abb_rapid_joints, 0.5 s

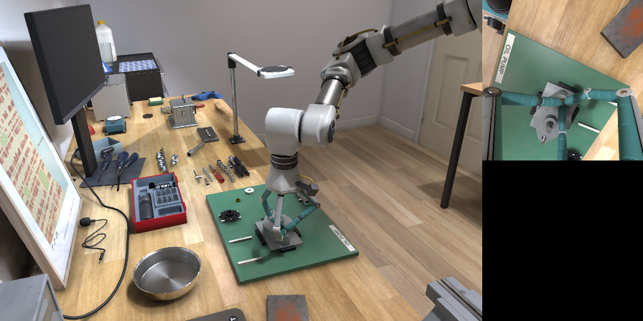R joints 50 52 -74 101 63 -79 56, 528 -292 38, 0 0 -100, 99 -14 0, 7, tips 0 -8 166, 9 5 167, -9 5 167. Torso joints 489. Base. Camera 834 381 605, -26 -86 -43, -95 32 -5
MoveAbsJ [50.0,51.8,-74.2,101.1,62.9,-78.8,56.5], vmax, fine, tool0;
g_MoveTo 6.7;
Set_thumb [0.0,-8.3,165.5];
Set_index [9.0,5.2,167.0];
Set_middle [-9.4,4.6,166.9];
Set_torso [488.6];
Set_base [0.0,0.0,0.0];

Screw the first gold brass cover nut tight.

MoveAbsJ [51.8,52.4,-77.1,101.5,63.5,-77.1,30.3], vmax, fine, tool0;
g_MoveTo 10.1;
Set_thumb [0.0,-10.5,165.6];
Set_index [11.0,6.1,167.0];
Set_middle [-11.4,5.6,167.0];
